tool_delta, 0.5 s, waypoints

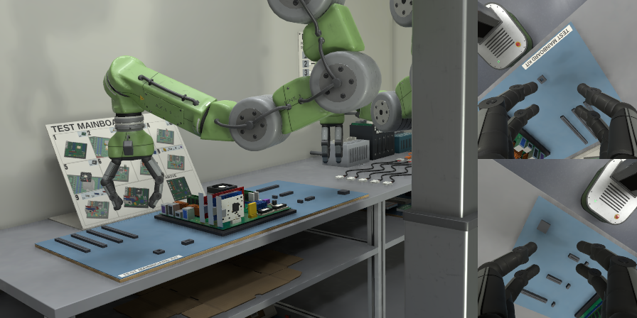R 258 269 1616, 0 100 0, -22 0 -98, 55, tips 19 -35 146, 18 35 147, -18 35 147, -18 -35 147. L -229 269 1159, 0 100 0, -100 0 -10, 55, tips 18 35 147, 18 -35 147, -18 -35 147, -18 35 147. Base. Camera 1258, -1 16 99, 100 4 0

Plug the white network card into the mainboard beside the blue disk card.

done
